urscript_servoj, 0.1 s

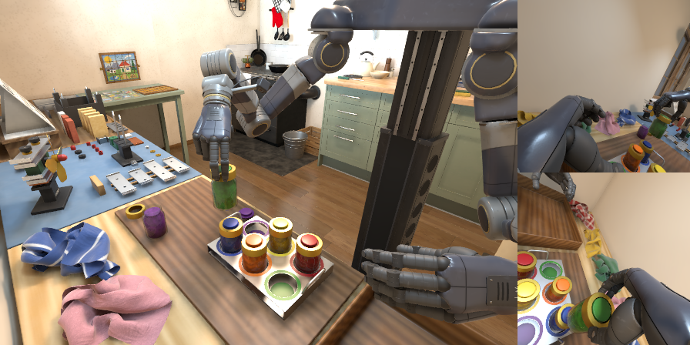R joints 35 50 -48 99 58 -89 -17, 508 -106 249, 4 3 -100, 60 80 5, 50, tips 15 14 124, 24 78 125, 6 79 126, -10 43 56, -22 42 51. L joints 88 22 -54 91 100 -84 -14, 436 252 238, 6 -92 -38, -95 6 -31, 76, tips 15 -1 124, 21 -92 125, 4 -93 125, -12 -92 121, -27 -94 107. Torso joints 640. Base. Camera 757 375 524, -52 -72 -47, -81 59 0
servoj([0.6058, 0.8734, -0.8337, 1.7249, 1.0151, -1.5529, -0.2948]) # right
rq_move(123) # right
set_thumb([0.015, 0.014, 0.124]) # right
set_index([0.024, 0.078, 0.125]) # right
set_middle([0.006, 0.079, 0.126]) # right
set_ring([-0.010, 0.043, 0.056]) # right
set_little([-0.022, 0.042, 0.051]) # right
servoj([1.5273, 0.3865, -0.9423, 1.5944, 1.7443, -1.4685, -0.2456]) # left
rq_move(53) # left
set_thumb([0.015, -0.001, 0.124]) # left
set_index([0.021, -0.092, 0.125]) # left
set_middle([0.004, -0.093, 0.125]) # left
set_ring([-0.012, -0.092, 0.121]) # left
set_little([-0.027, -0.094, 0.107]) # left
set_torso([0.640])
set_base([0.000, 0.000, 0.0000])

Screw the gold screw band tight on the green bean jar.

servoj([0.5656, 0.8823, -0.8310, 1.6603, 1.2140, -1.5477, -0.6273]) # right
rq_move(162) # right
set_thumb([0.017, 0.050, 0.114]) # right
set_index([0.022, 0.061, 0.122]) # right
set_middle([0.006, 0.061, 0.121]) # right
servoj([1.5283, 0.3855, -0.9424, 1.5936, 1.7440, -1.4696, -0.2472]) # left
set_thumb([0.015, -0.002, 0.124]) # left
set_index([0.021, -0.092, 0.126]) # left
set_little([-0.027, -0.094, 0.108]) # left
